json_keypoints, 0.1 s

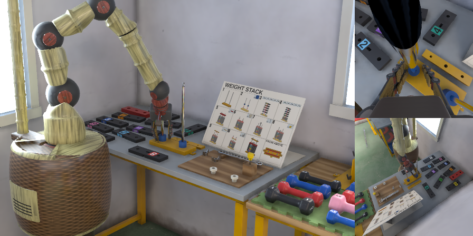R 472 -134 768, 41 28 -87, 57 -82 0, 49. Base. Camera -1257 -1561 1562, 75 58 -30, 62 -79 1
{"arm": {"points": [422.8, -167.3, 872.0, 452.2, -105.1, 767.7, 491.7, -162.0, 767.9]}, "base": [0.0, 0.0, 0.000]}

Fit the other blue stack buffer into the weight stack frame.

{"arm": {"points": [420.9, -168.4, 876.6, 450.4, -106.5, 772.3, 489.7, -163.1, 772.6]}}
